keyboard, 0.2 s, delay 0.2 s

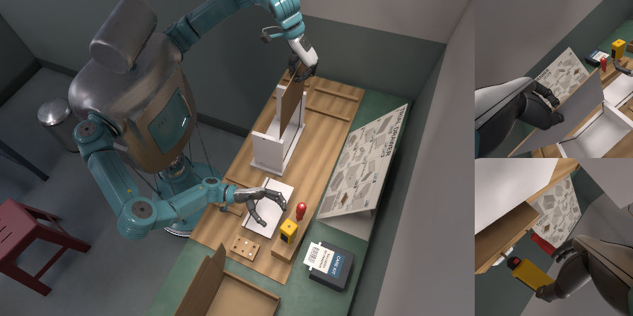R 9 985 379, 61 3 -79, 79 -3 61, 66, tips 15 6 125, 21 87 125, 4 88 125. L 104 739 727, -21 98 4, -84 -20 50, 0, tips 16 -36 124, 23 -49 120, 3 -48 119. Base. Camera 1172, -9 85 52, 99 11 0

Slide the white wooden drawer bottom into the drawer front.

L> a1 f3
